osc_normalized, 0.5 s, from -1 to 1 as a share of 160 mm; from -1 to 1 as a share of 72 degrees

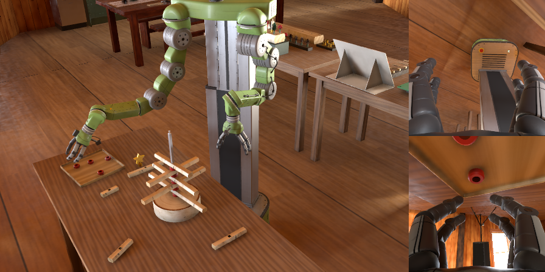R 603 -543 75, 48 -43 -77, 67 74 0, 42, tips 18 -29 147, 18 29 147, -18 29 146, -18 -29 147. L 252 172 90, 0 0 -100, 0 -100 0, 126, tips 18 74 147, 18 -74 147, -18 -74 147, -18 74 147. Base. Camera 1846 910 1131, -76 -43 -48, -46 89 -6

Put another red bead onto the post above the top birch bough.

[0.001, 0.001, -0.142, 0.000, 0.000, 0.000, 0.33, 0.000, 0.000, 0.000, 0.000, 0.000, 0.000, 0.000, 0.000, 0.000, 0.000, 0.000, 0.000, 0.000, 0.000, 0.000, 0.000, 0.000, 0.000, -1.00, 0.000, 0.000, 0.000, 0.000, 0.000, 0.000, 0.000, 0.000, 0.000, 0.000, 0.000, 0.000, 0.000, 0.000, 0.000]
